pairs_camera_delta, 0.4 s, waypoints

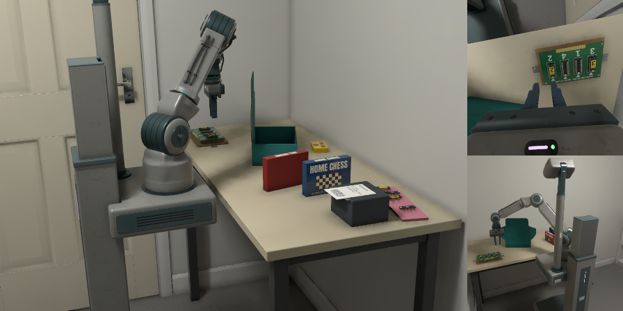R -77 -159 2198, 4 95 31, -22 -30 93, 23. Base. Camera 635, -3 -95 -30

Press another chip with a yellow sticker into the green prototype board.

position x=+40 y=-90 z=-114 rotation rx=-0.1 ry=+17.1 rz=+5.6 | base forward=+0 left=+0 turn_left=+0.0
